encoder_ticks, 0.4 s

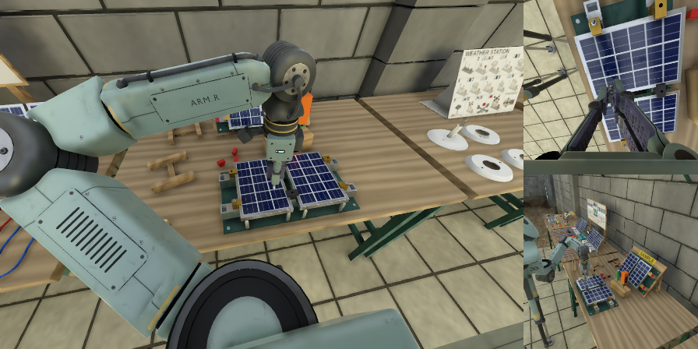R joints -52 113 61 129 -125 -97 19, 515 -109 997, 0 1 -100, 97 -23 0, 7. Torso joints 613. Base. Head -11 49. Camera 233 -16 1340, 65 -13 -75, -20 -98 0
1452,3329,2747,3511,622,947,2268,7,613,0,0,2048,1919,2601

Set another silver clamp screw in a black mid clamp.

1623,3315,2802,3467,671,956,2158,5,613,0,0,2048,1919,2601
